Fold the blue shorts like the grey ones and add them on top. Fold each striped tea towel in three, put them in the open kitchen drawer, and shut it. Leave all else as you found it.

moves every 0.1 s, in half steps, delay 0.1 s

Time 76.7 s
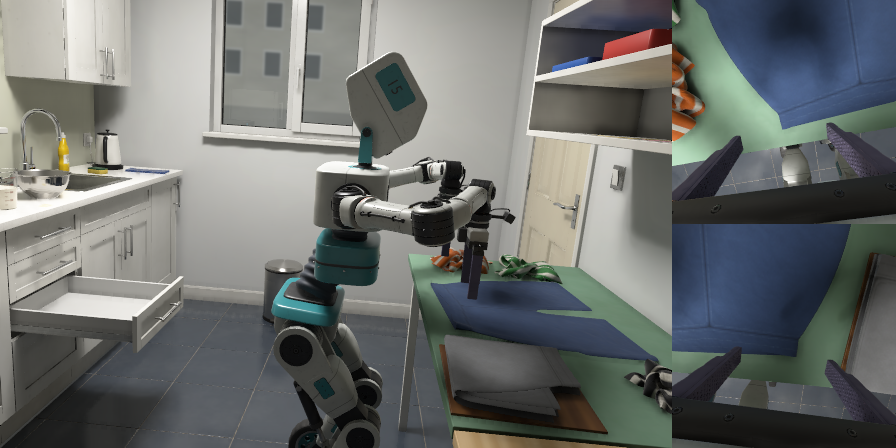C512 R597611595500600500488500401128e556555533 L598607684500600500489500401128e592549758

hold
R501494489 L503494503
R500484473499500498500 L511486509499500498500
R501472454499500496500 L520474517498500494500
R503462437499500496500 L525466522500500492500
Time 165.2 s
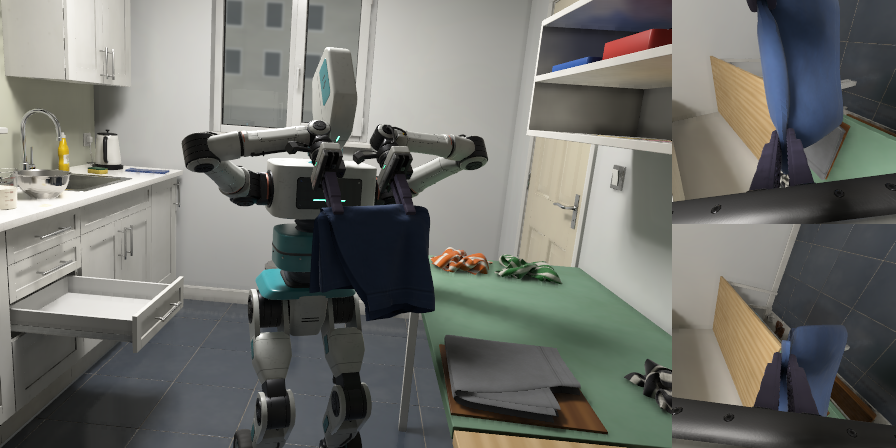C512 R497558553518564425485577563010e412530591 L541558564518564425485577562010e599522640

B500500422
B500500426
B500500430
B500500435
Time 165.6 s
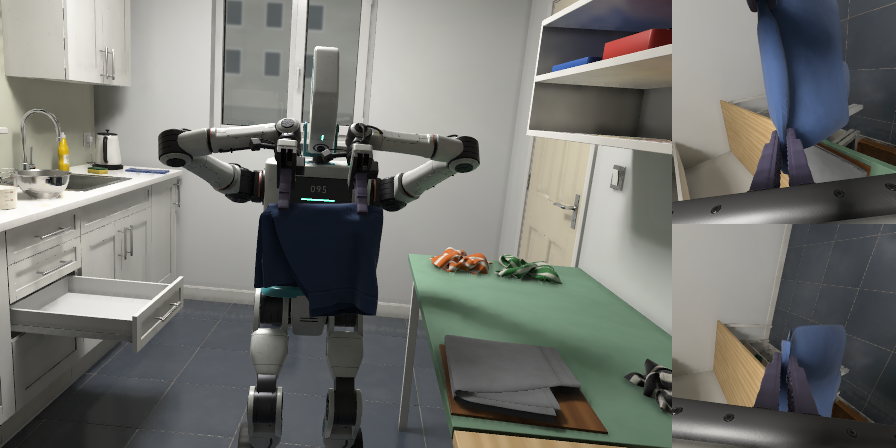C512 R467558555500564423500577564010e393530611 L512558555500564423500577564009e586522616

B500500442
B500500449
B500500457
B500500467
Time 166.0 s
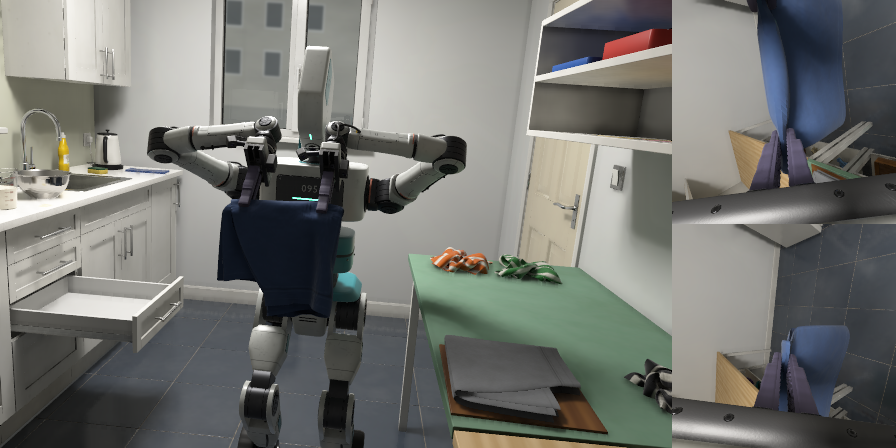C512 R446558560488564424510577563010e382530627 L491558553488564424510577563009e574522602

R502500499 L502500499 B500500477
L504500501 B500500486
R502498499 L504498501500500500500
R502498499 B505500499
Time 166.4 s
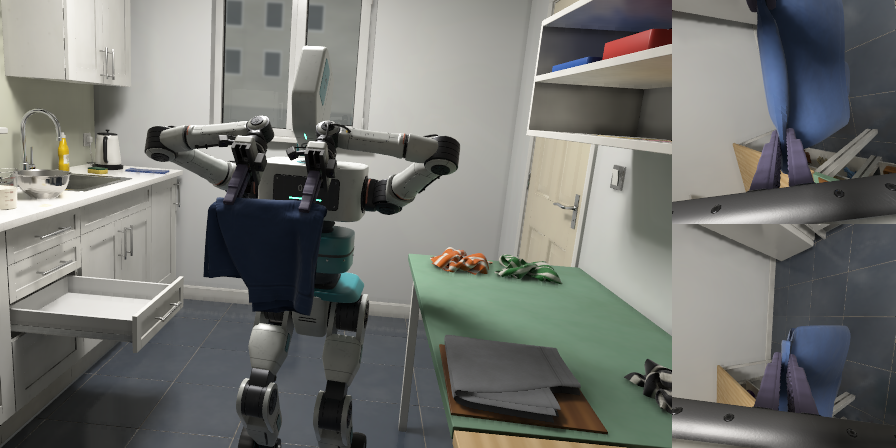C512 R440558563484564425513577563010e380530632 L485558553484564425513577563009e570522598

B512500500
B520500500
B527500500
B534500500
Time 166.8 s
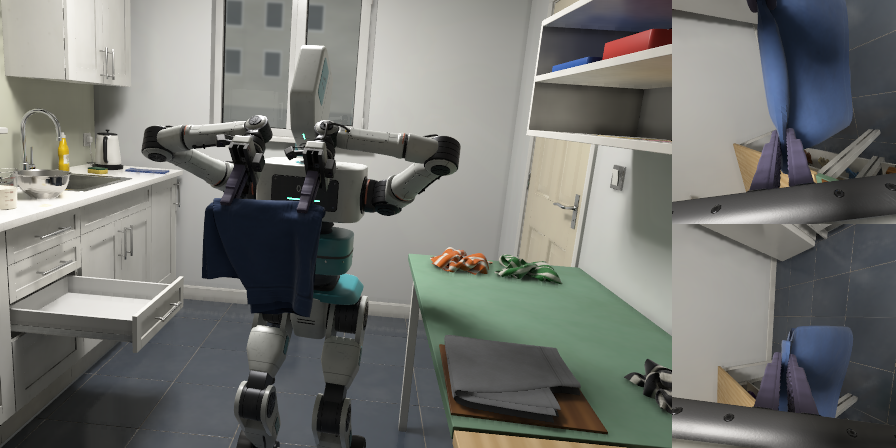C512 R439558555484564425513577563010e378530624 L484558546485564425513577563009e569522590

B540500500
B546500500
B552500499
B557500499
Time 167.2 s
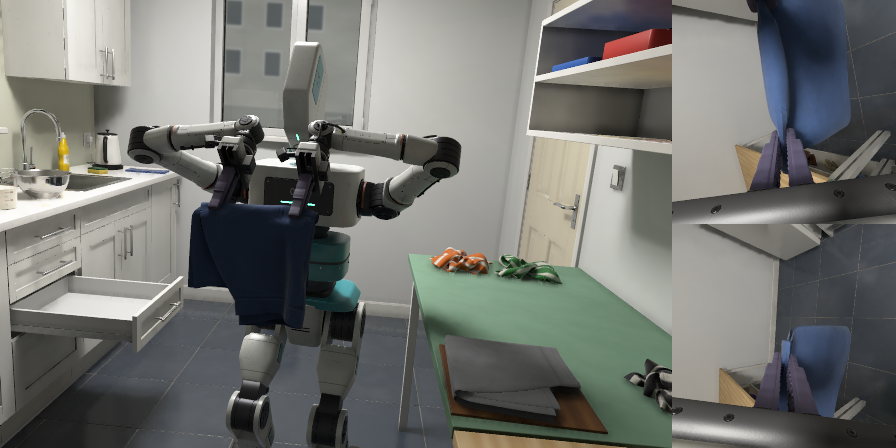C512 R435558536484564425513577563010e374530605 L480558527484564425513577563009e565522571

B561500499
B564500500
B567500500
B569500499
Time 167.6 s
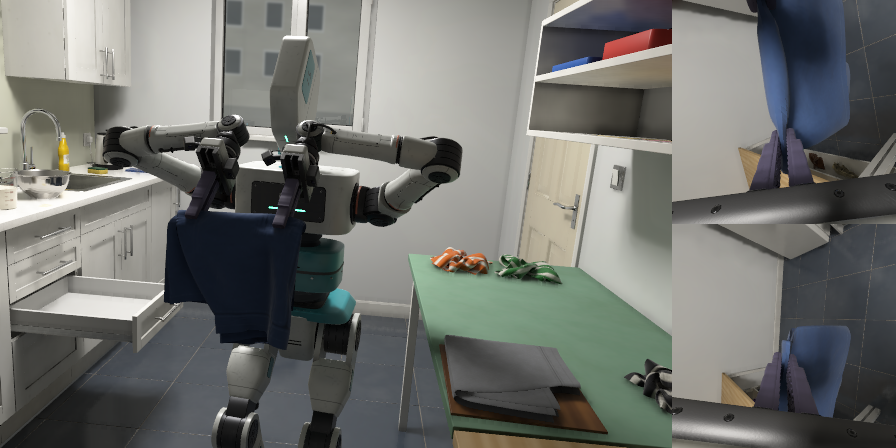C512 R429558508484564425513577563010e369530578 L474558499484564425513577563009e559522543

B571499499
L500500500 B572499499
B571500500
B570501500
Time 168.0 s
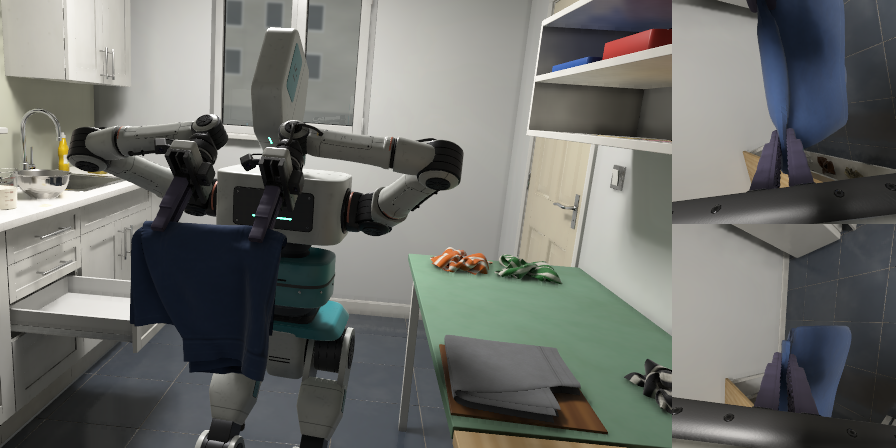C512 R422558478484564425514577563010e362530548 L467558468484564425513577563009e552522513

B569500500
B566500499
R498500501 B563500499
B559500499
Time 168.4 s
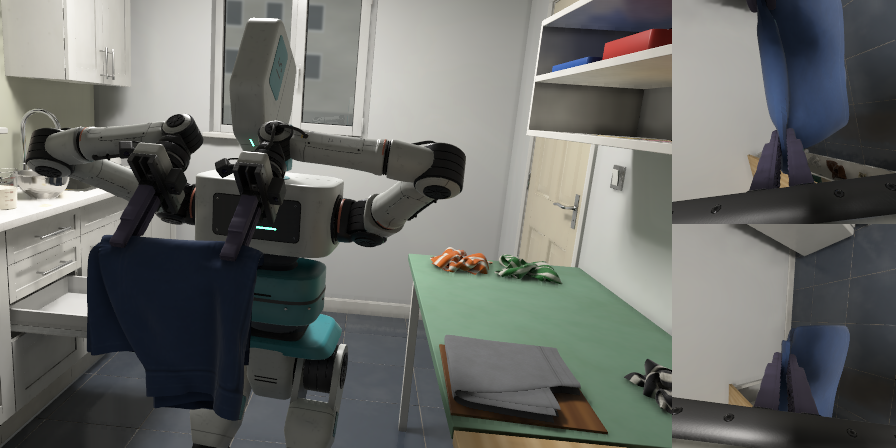C512 R416558449484564425514577563010e356530519 L461558440484564425513577563009e546522484

B554500500
B549500500
B543500500
B537500499
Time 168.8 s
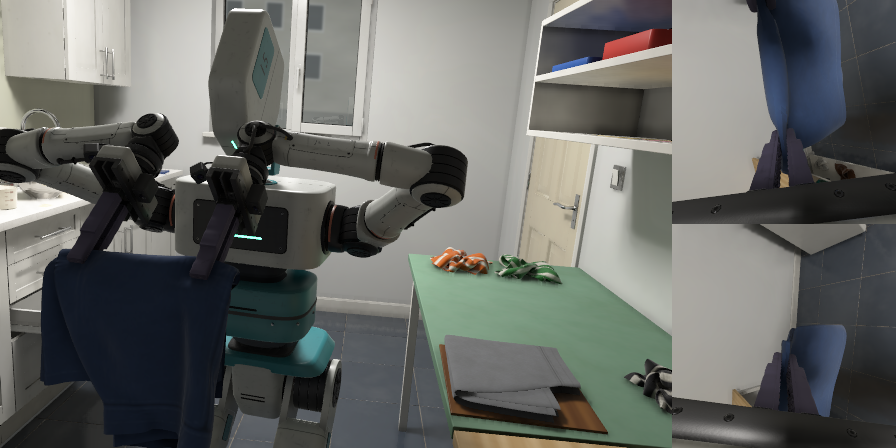C512 R412558428484564425514576563010e351530498 L456558418484564425513577563009e542522462

B531500499
B524500500
B516500500
B508500500
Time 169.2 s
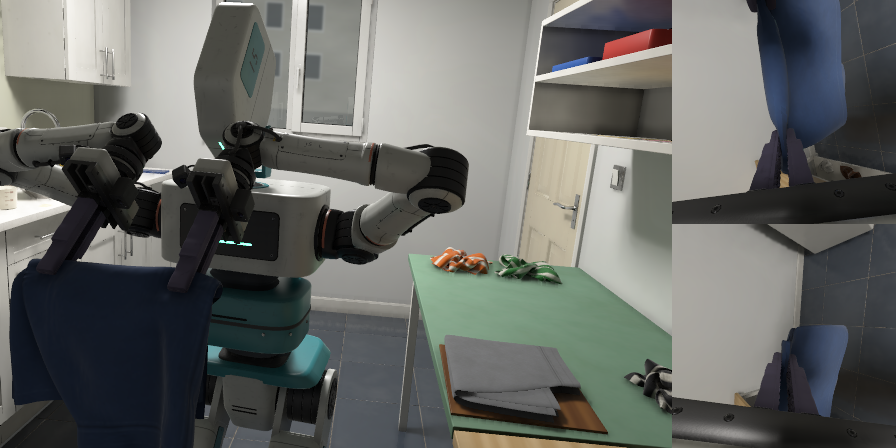C512 R409558417484564425514576563010e349530487 L454558407484564425513577563009e539522452

B502500501
B500500506
B500500512
B500500518
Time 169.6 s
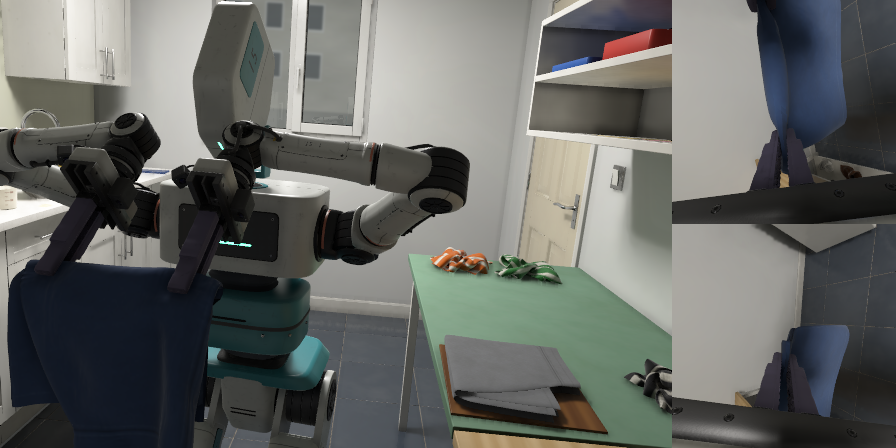C512 R411558416485564425513577563010e350530485 L456558407485564425512577563009e541522452

B500500525
R502500501500498500500 L502498501 B501500531
B501500537
B500500543
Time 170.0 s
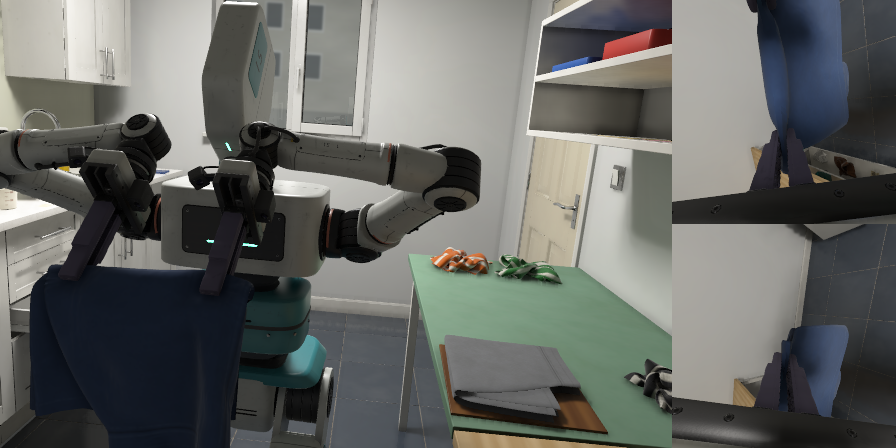C512 R423558412493564424506577564010e355530475 L468558407492564424507577564009e548522460

R500498500 B500500549
Re501492504 B500500554
L502500499 B500500559
B500500564
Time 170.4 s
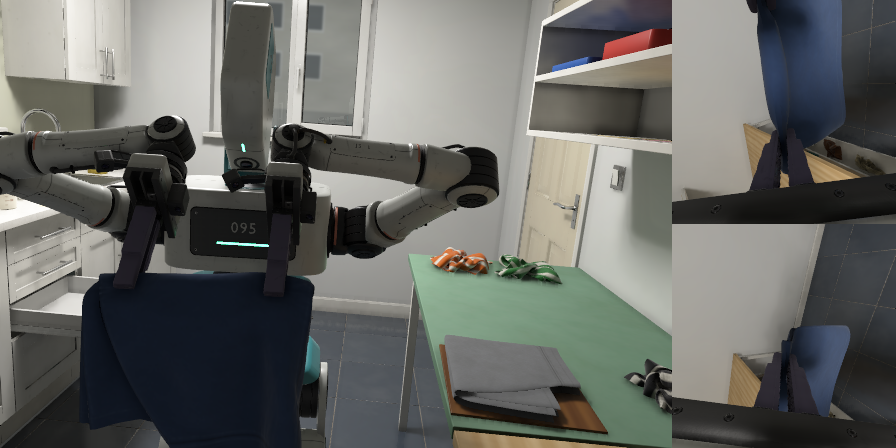C512 R444558408505564424496577564010e367529460 L489558411505564423496577564009e560522476

B500500568
R500500500 B500500572
L501498502500498500500 B500500575
B500500577
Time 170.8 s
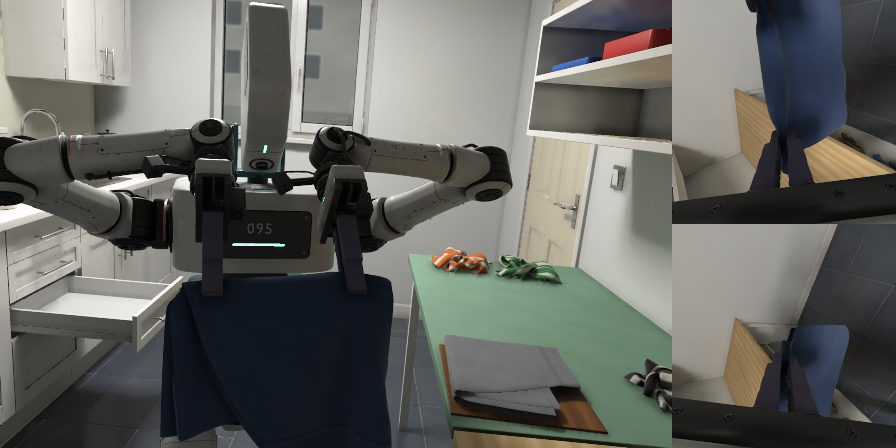C512 R473558408521564427482576562010e386529442 L517558421521564426482577562009e571522499

B500500580
R501500502 B500500582
B500500583
B500500584
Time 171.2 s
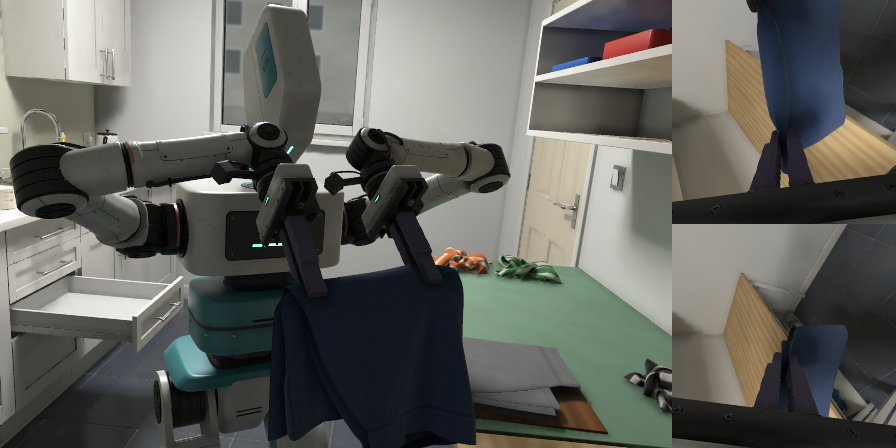C512 R504558415539564434468576556010e412529427 L544558439539564434468577556009e577522528

R500498500 B500500585
B500500584
B500500583
B500500582
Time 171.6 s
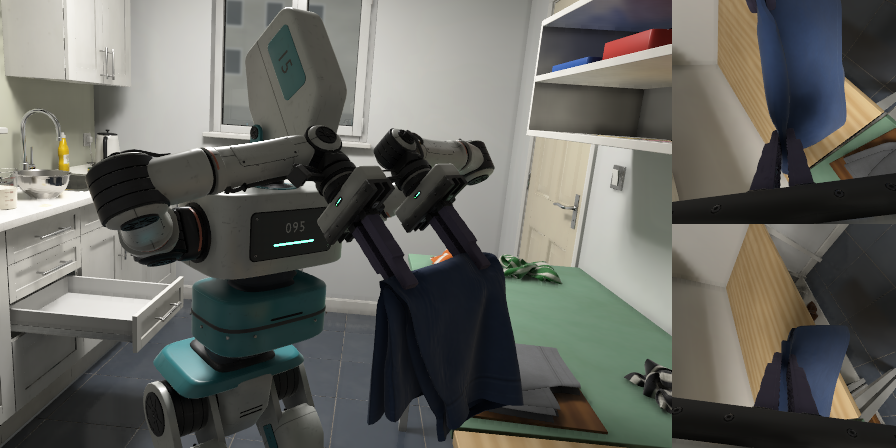C512 R535558431554564446454576546010e442529419 L567558464554564446455577546009e576522559

B500500581
B500500579
B500500576
B500500572
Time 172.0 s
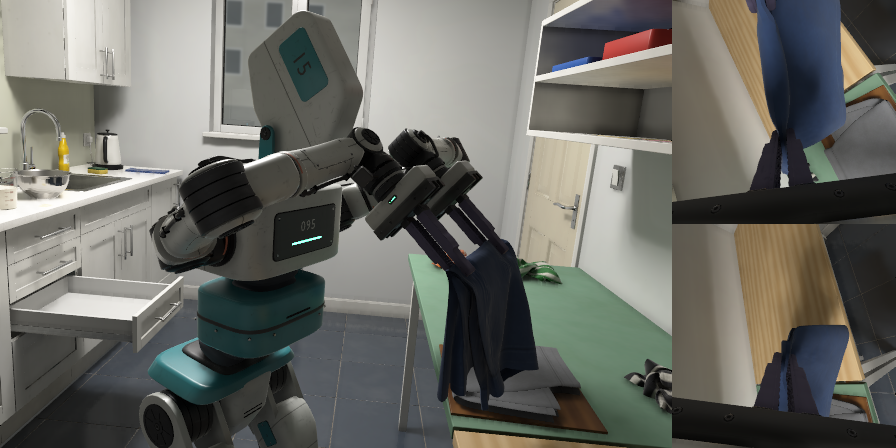C512 R558558452566564461445576533010e472529418 L581558492566564461445577533009e568522586

B500500569
B500500565
B500500560
R498500499 B500500555
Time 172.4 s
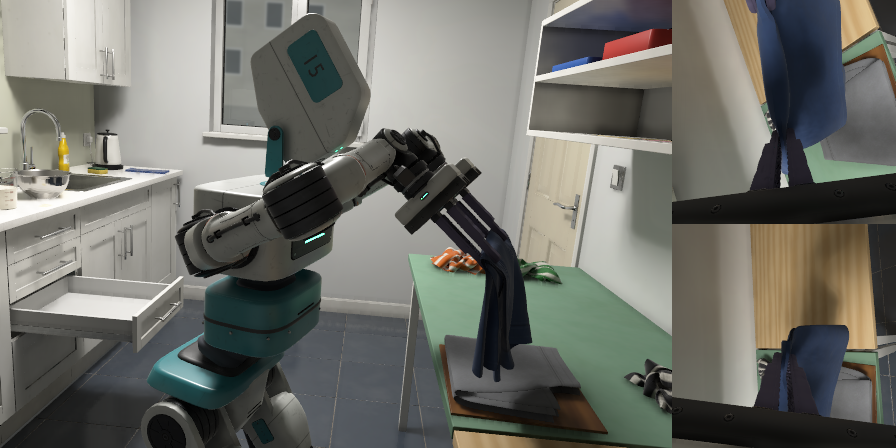C512 R573558474572564475439576522010e495529423 L588558517572564474439577522009e556522607

B500500550
B500500545
B500500539
R499498498 L499500498 B500500533
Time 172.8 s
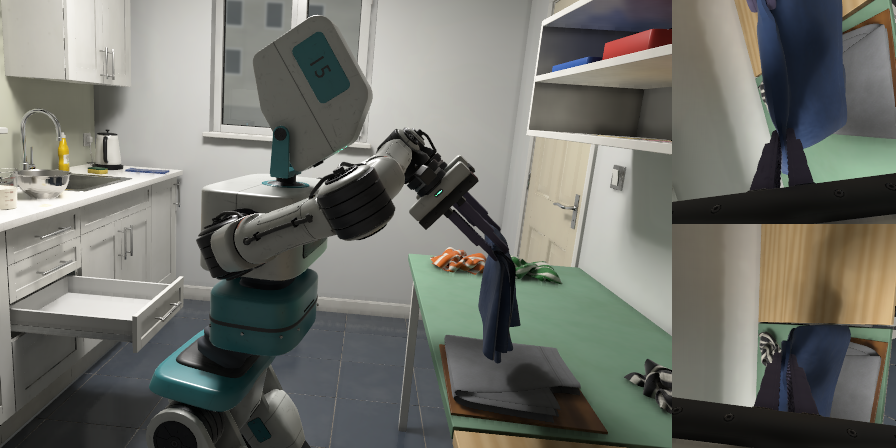C512 R581558490575564485437577513010e511529429 L590558535575564485437577513009e546522620

B500500527
B500500520
R499500498 L500498500 B500500514
L499498498 B500500507
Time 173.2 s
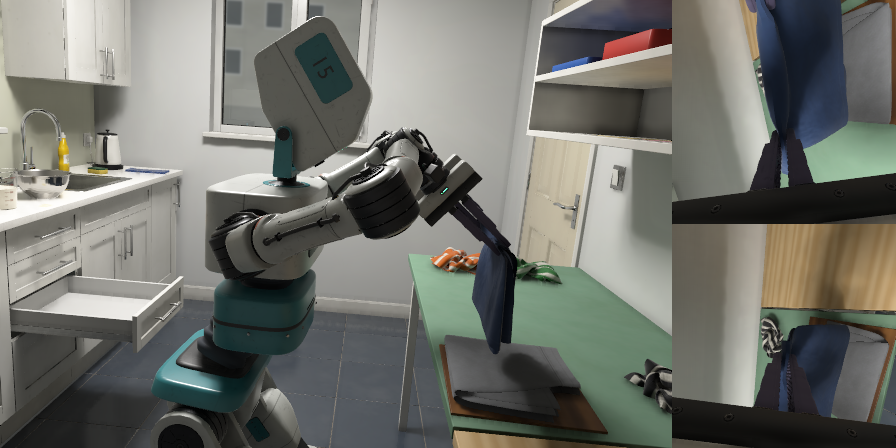C512 R584558498576564490436577509010e518529433 L590558544576564490436577509009e540522625

hold
hold
hold
hold
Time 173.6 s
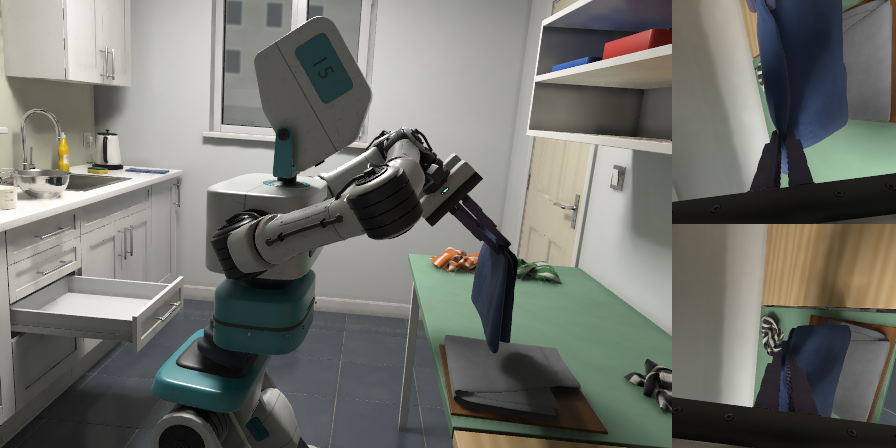C512 R584558499576564490436577509010e518529433 L590558544576564490436577509009e540522625

hold
hold
hold
hold
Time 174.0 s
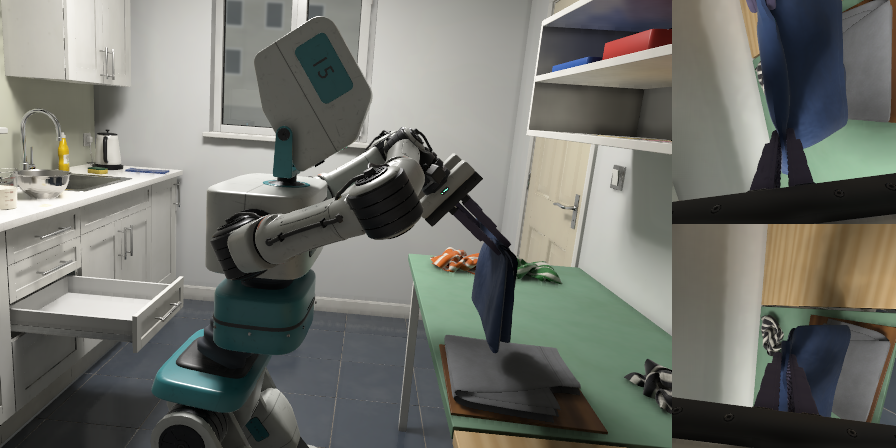C512 R584558499576564490436577509010e518529433 L590558544576564490436577509009e540522625

hold
hold
hold
hold
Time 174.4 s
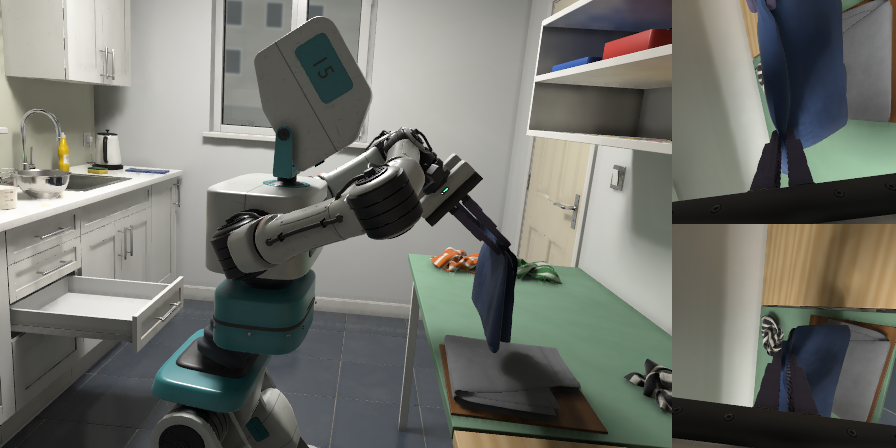C512 R584558499576564490436577509010e518529433 L590558544576564490436577509009e540522625

hold
hold
hold
hold
hold
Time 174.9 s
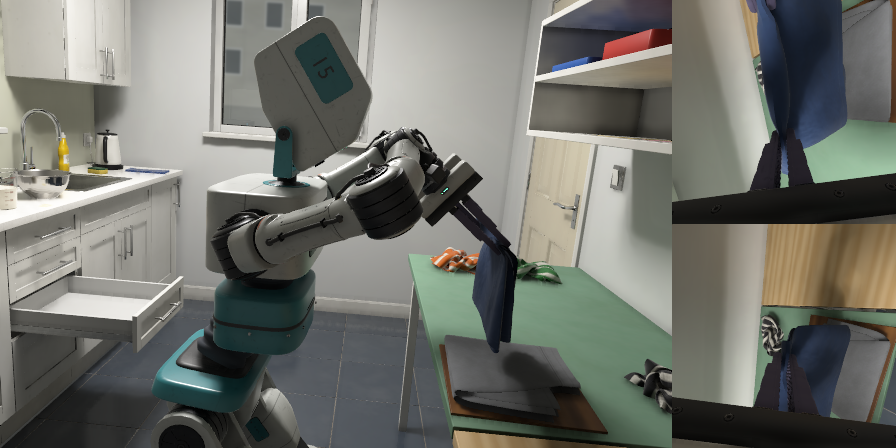C512 R584558499576564490436577509010e518529433 L590558544576564490436577509009e540522625

R512500499 L510500499
R524502497 L523502500
R537504498499500498500 L537504498499498498500
R545502497 L545502497
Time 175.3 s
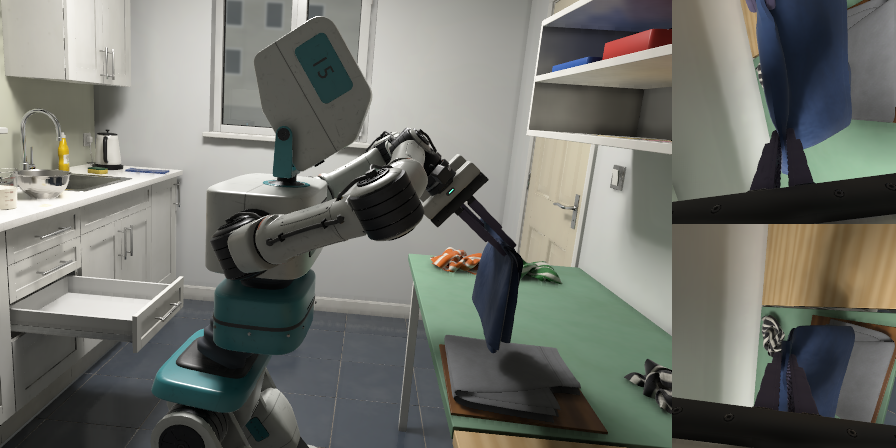C512 R589559498576564490436577508010e519530434 L595559544576564491436577508009e541523625

R549502496499498496500 L548502499499498496500
R549504498 L548504499
R549504498 L547502497499500496500
R549502496499498498500 L547502497
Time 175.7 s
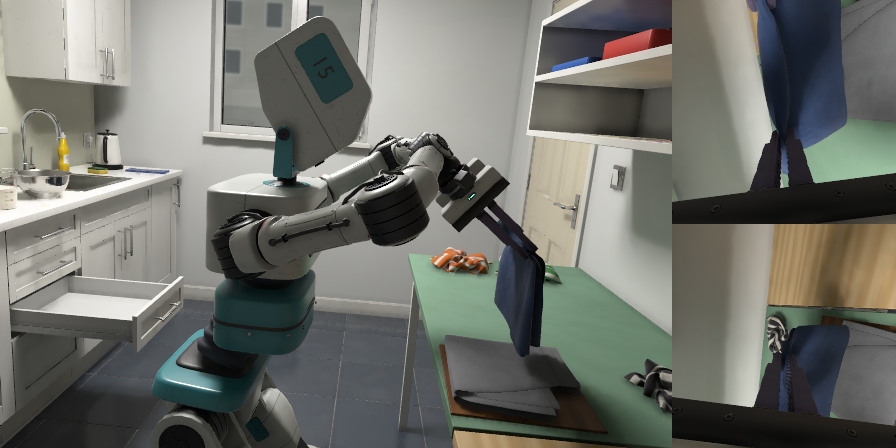C512 R600560498577563490437578508010e522532436 L605559543577563491437578508009e543526623

R549502496499498496500 L548502499499498496500
R547504497 L547504497e507506490
R547508497 L547506497e507506490
R547512497501500498500 L547510497499500496500e508510491
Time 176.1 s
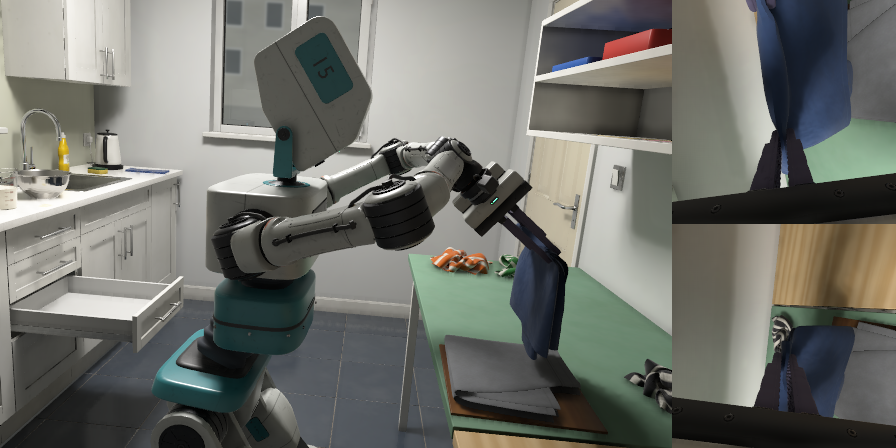C512 R610561497578562491438578507010e524534438 L616561543578562491438578507009e545528621

R546514495501500496500 L546514495
R544516495 L546516495499500496500
R544516494499498496500 L544516495
R544516495 L544518494499500496500
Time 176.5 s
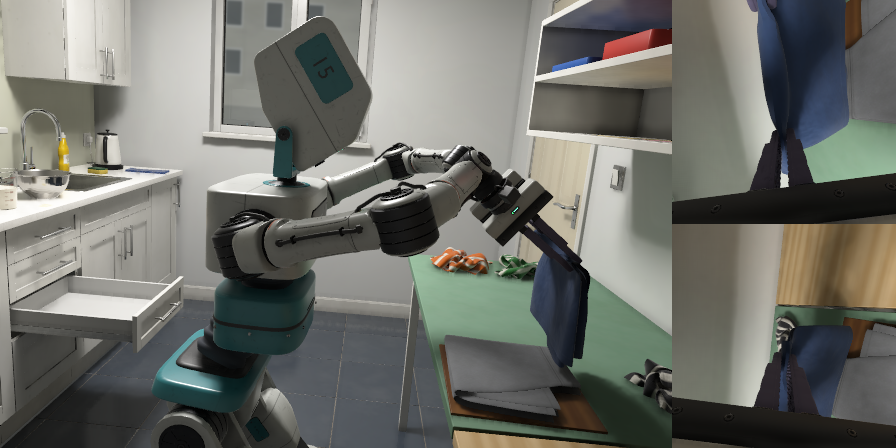C512 R621564496579561491440580507010e527538440 L626564542579561491440580507009e548531618

R544518495499500496500 L544516494
R542518494 L543518496499500496500
R530524496 L530524497
R514534498 L514534498
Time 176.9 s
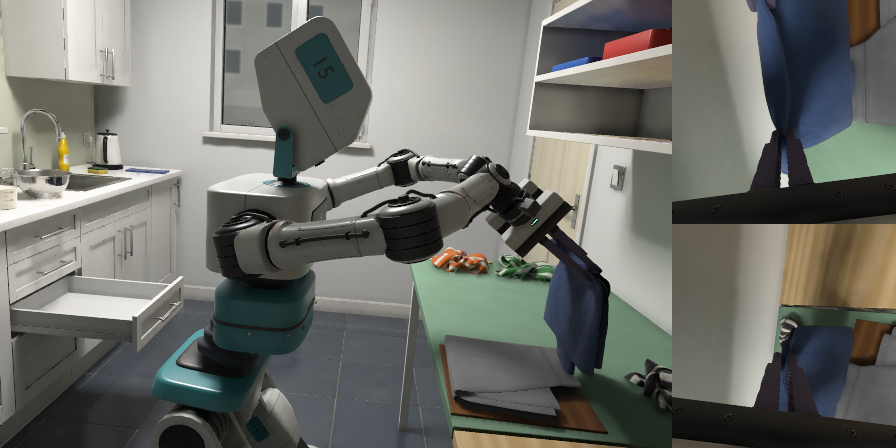C512 R629569495580559491441580506010e530541443 L635569541580559491441581507009e550535615

R500542500 L500540500
R492546500 L492546500e502512508
R482544503 L482544503
R474540503 L474540503
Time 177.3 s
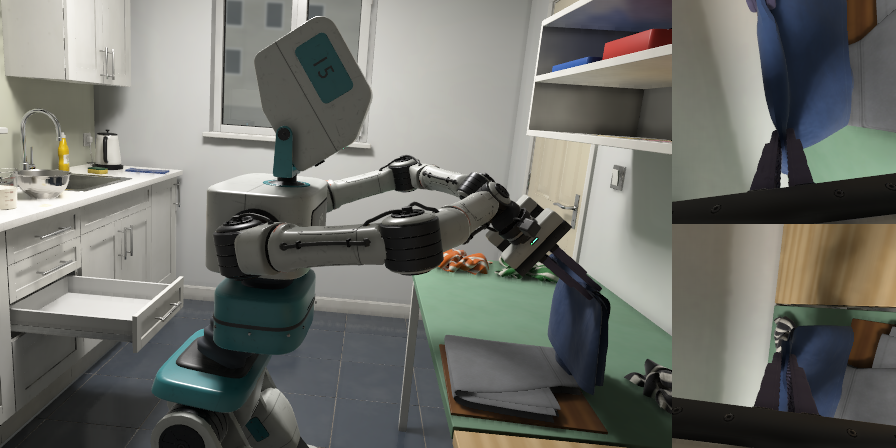C512 R628579495580559491441581506010e530545441 L633579541580559491442581507009e551538617

R470538503 L468538505
R468536503 L468536505
R468536503 L468536503
R468538503 L468536503
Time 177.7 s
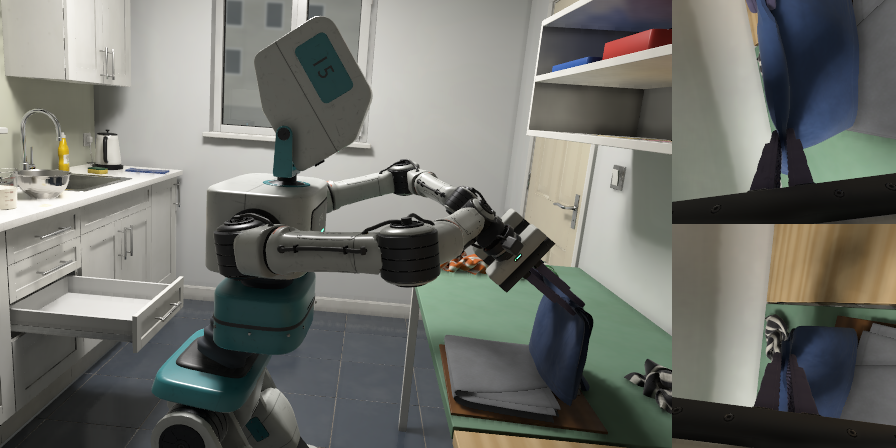C512 R621587496580559491441581506010e528549438 L626587541580559491442581507009e551542620

R468538503 L468536505
R466536504500500500500 L466536506
R466534504e495510491 L466536504
R466534504e495508491 L466534504
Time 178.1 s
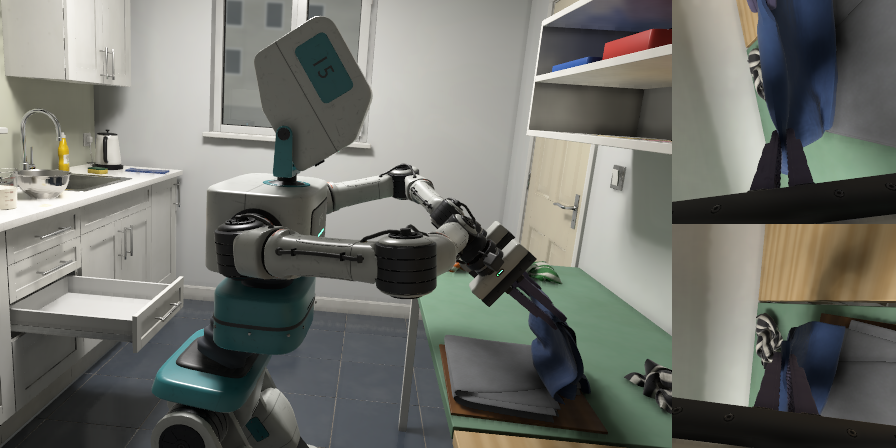C512 R614595497580559491442581507010e527552435 L619595542581559491442581507009e551545622

R464534504e495510491 L464534504
R464534504 L464534506e501510502
R466534504 L466536504e501508502
R466534504 L466534504
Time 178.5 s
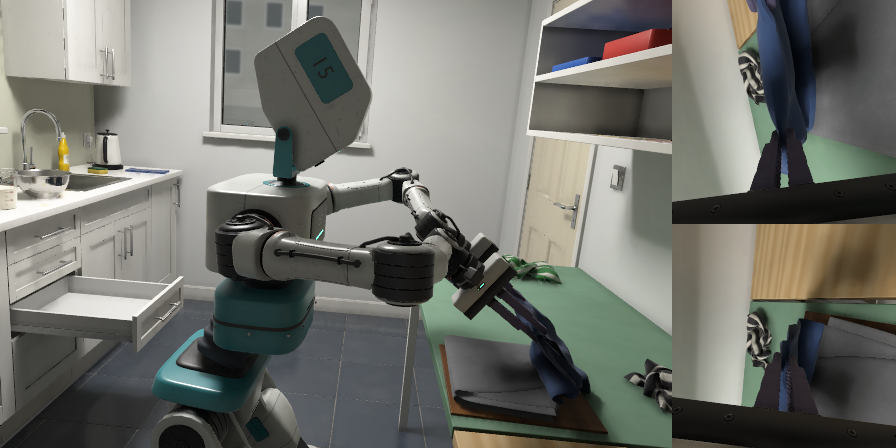C512 R606602498580559491442581506010e527555433 L611602543580559491442581507009e551547623

R472528504 L472528504
R480520504 L480518502
R488510501 L488510501
hold
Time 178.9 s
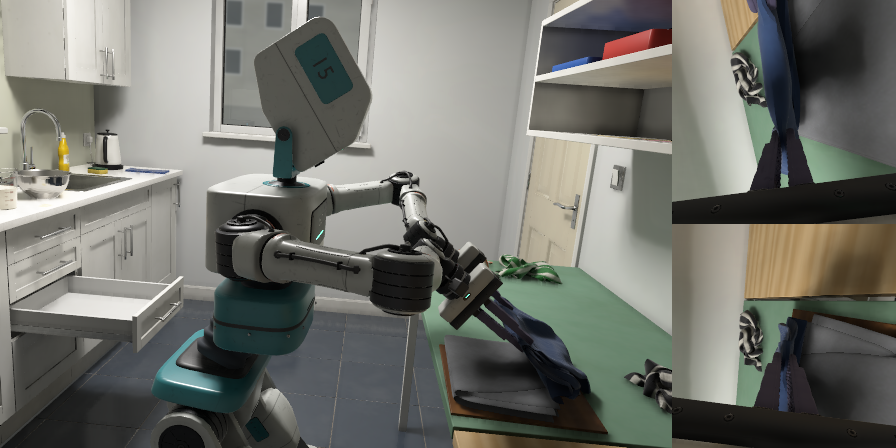C512 R601607498580559491441581506010e526557433 L607607544580559491442581507009e551549623

R500500500
hold
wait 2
R494504500 L494504502
R488508501499500498500 L488508501499498498500
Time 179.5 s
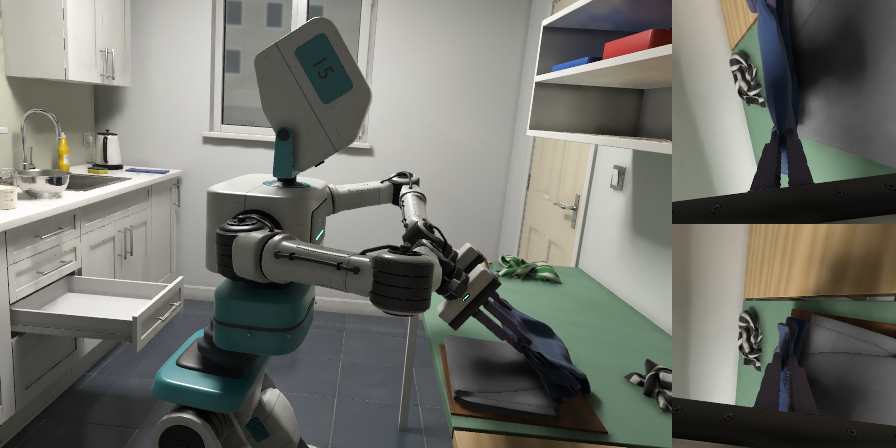C512 R601607498580559491441581506010e526557433 L606607544580559491442581507009e551550623

R480510502 L480512504
R476512503499500498500 L476512503499500498500
R474514503 L474514503499500498500
R474516503499500498500 L474514503499500498500
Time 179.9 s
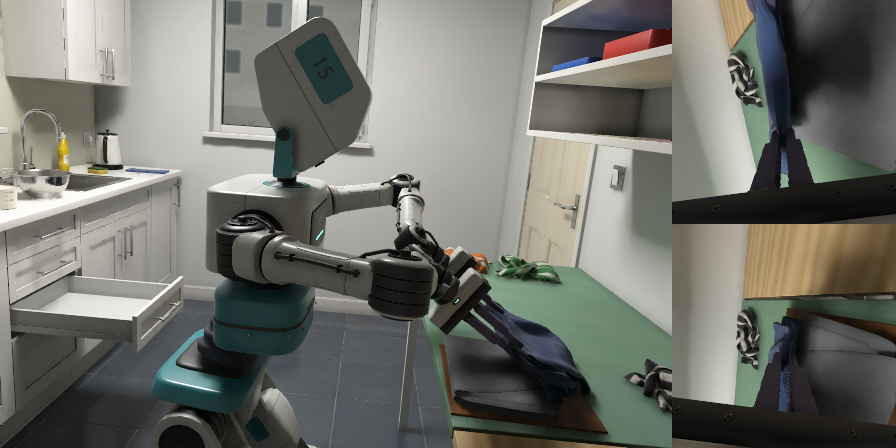C512 R596610499581558491443582506009e526559433 L601610544581557491443582507009e552551623

R473514501 L474514503499500498500
R473514501501500498500 L474514503
R474516503 L476516503499500498500
R476518503499500498500 L476518503499500496500
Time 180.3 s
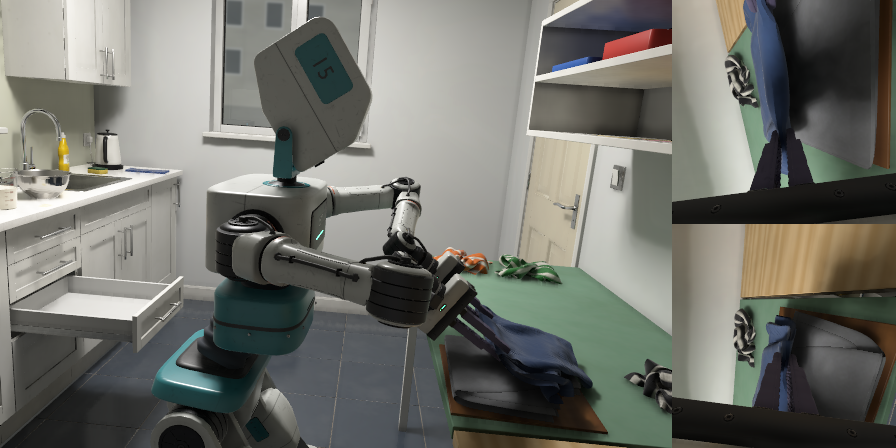C512 R590613499582556491444583507009e526562432 L596613545582556491444583507009e552554622

R478518502499500496500 L476518503499500496500
R478518502 L478518502e504510491
R478520502499502498500 L478520502499498498500e505510488
R478520502499500498500 L478520504499498496500e505512488
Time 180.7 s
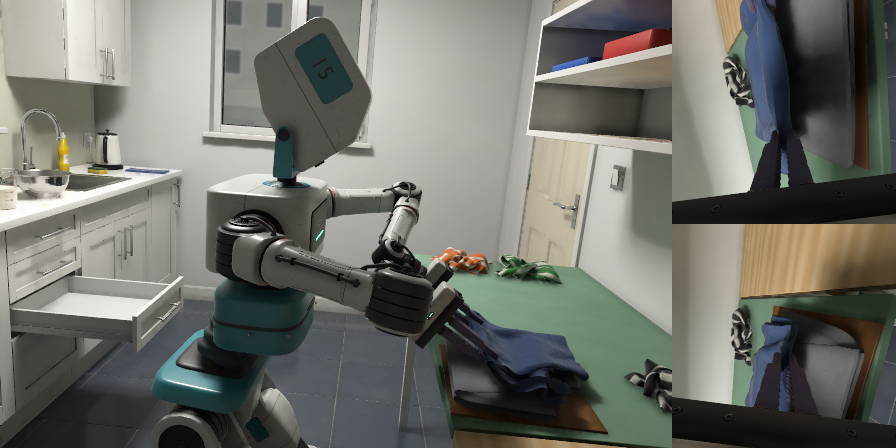C512 R585617500583554490446584506009e526565433 L591617545583554491446584506009e553557621

R478520504499500498500 L478520502e504518493
R478520502499500498500 L480520502499500498500e504518491
R482518503 L484518503
R488514501 L488514501
